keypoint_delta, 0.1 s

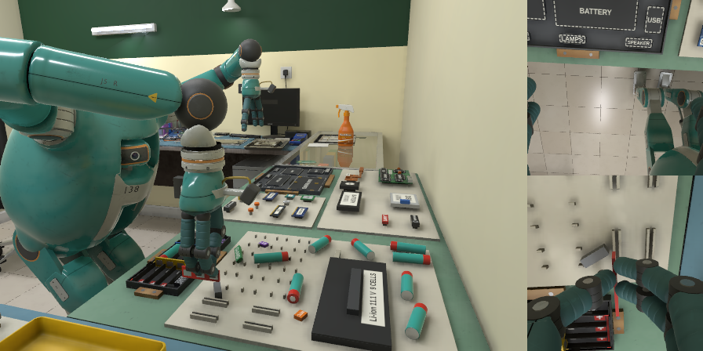R -88 258 504, -1 100 -2, -29 -2 -96, 0, tips 0 -8 145, 12 7 146, -12 7 146. L -42 123 1237, 0 100 0, -29 0 -96, 126, tips 0 75 145, 12 -74 147, -12 -74 147. Base. Camera 327, 0 24 97, 100 2 0

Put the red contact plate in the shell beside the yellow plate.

R457494522500500500497499492t500511495i500490496m500492497 L500500500 B500500500
